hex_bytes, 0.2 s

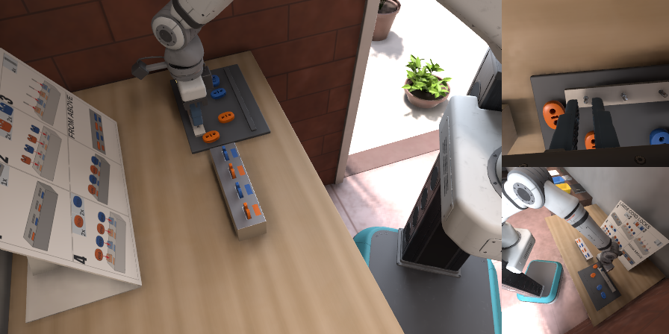R -152 617 646, -1 100 0, -31 0 95, 14. Base. Camera 664, -4 78 63, 100 5 0

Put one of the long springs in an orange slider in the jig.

80A808849800800800E04800800800
